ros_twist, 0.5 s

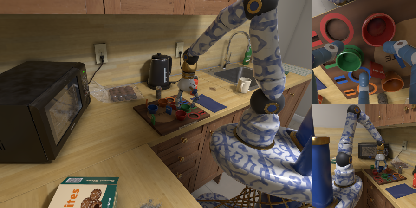R 366 -175 83, 1 -1 -100, 100 -6 1, 67, tips 0 -42 146, 36 21 146, -36 21 146. Base. Camera 364 668 543, 15 -86 -49, -98 -20 4

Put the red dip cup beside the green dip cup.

twist: {linear: {x: 0.011, y: 0.065, z: 0.000}, angular: {x: 0.01, y: 0.00, z: -0.05}}
gripper: {position: 0.068}
thumb: {thumb_x: 0.000, thumb_y: 0.000, thumb_z: 0.000}
index: {index_x: 0.000, index_y: 0.000, index_z: 0.000}
middle: {middle_x: 0.000, middle_y: 0.000, middle_z: 0.000}
cmd_vel: {linear: {x: 0.000, y: 0.000}, angular: {z: 0.000}}
